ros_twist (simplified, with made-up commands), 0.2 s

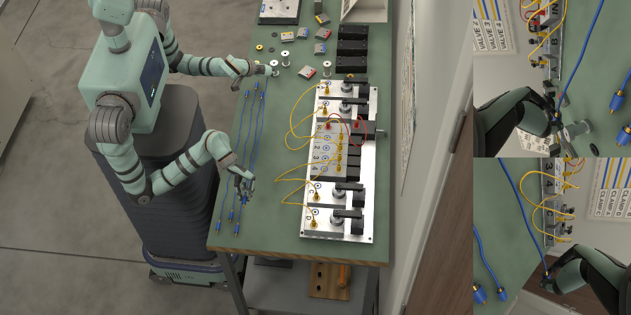R 361 -235 105, 1 -71 -71, 100 1 0, 4, tips 13 28 105, 13 50 106, 5 38 54. L 360 323 104, 1 71 -71, -100 1 0, 3, tips 12 -30 104, 13 -53 105, 5 -38 54. Base. Camera 687 -1132 1615, -20 56 -80, 98 16 -13

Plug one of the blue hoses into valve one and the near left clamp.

right_twist: {linear: {x: 0.003, y: 0.008, z: 0.006}, angular: {x: 0.05, y: 0.00, z: 0.00}}
right_gripper: {position: 0.000}
right_thumb: {thumb_x: 0.000, thumb_y: 0.000, thumb_z: 0.000}
right_index: {index_x: 0.000, index_y: 0.000, index_z: 0.000}
right_middle: {middle_x: 0.000, middle_y: 0.000, middle_z: 0.000}
left_twist: {linear: {x: 0.003, y: -0.004, z: 0.005}, angular: {x: -0.05, y: 0.00, z: 0.00}}
left_gripper: {position: 0.000}
left_thumb: {thumb_x: 0.000, thumb_y: 0.000, thumb_z: 0.000}
left_index: {index_x: 0.000, index_y: 0.000, index_z: 0.000}
left_middle: {middle_x: 0.000, middle_y: 0.000, middle_z: 0.000}
cmd_vel: {linear: {x: 0.000, y: 0.000}, angular: {z: 0.00}}
